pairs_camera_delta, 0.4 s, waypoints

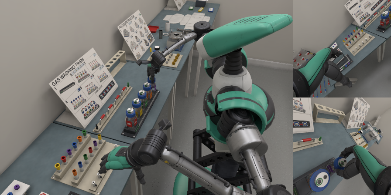R 29 -113 1411, 1 79 61, -19 -60 78, 41, tips 15 19 124, 24 74 126, 6 75 125, -10 43 56, -22 42 51. L -64 226 703, 3 79 62, 86 29 -41, 96, tips 15 12 123, 21 -106 124, 4 -106 125, -13 -107 122, -28 -104 102. Base. Camera 908, -2 -79 -62

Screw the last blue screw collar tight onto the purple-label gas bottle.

R: position x=+0 y=+1 z=+1 rotation rx=+0.0 ry=+21.2 rz=+15.9 grip=-15 thumb thumb_x=+5 thumb_y=+31 thumb_z=-9 index index_x=-2 index_y=-17 index_z=-4 middle middle_x=+0 middle_y=-15 middle_z=-5 ring ring_x=+0 ring_y=+0 ring_z=+0 little little_x=+0 little_y=+0 little_z=+0 | L: position x=+0 y=+0 z=+0 | base forward=+0 left=+0 turn_left=+0.0
